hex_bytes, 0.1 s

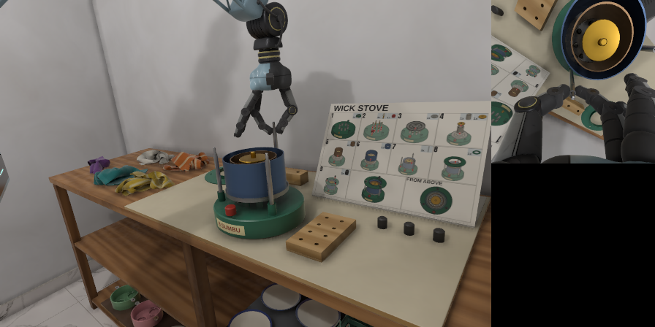R 60 169 901, -3 100 1, -99 -3 14, 6, tips 0 -17 175, 30 99 175, 0 12 177, -30 99 175. Camera 419, -3 28 96, 99 12 0

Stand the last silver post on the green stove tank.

800800800800800800FFF800800800800800800800800800800800800
